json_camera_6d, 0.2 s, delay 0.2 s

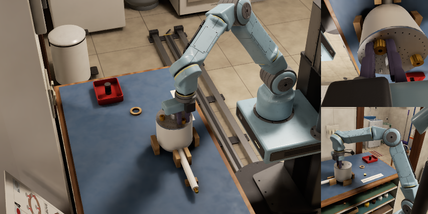R 83 39 1770, 3 78 63, -92 27 -29, 16. Camera 2172, -3 -78 -62
{"arm": {"position": [0.083, 0.039, 1.770], "rotation": [0.391, 0.568, -0.724, -0.920, 0.268, -0.286], "gripper": 0.016}}

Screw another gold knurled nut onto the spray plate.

{"arm": {"position": [0.083, 0.043, 1.765], "rotation": [-0.437, 0.570, -0.696, -0.899, -0.255, 0.355], "gripper": 0.000}}
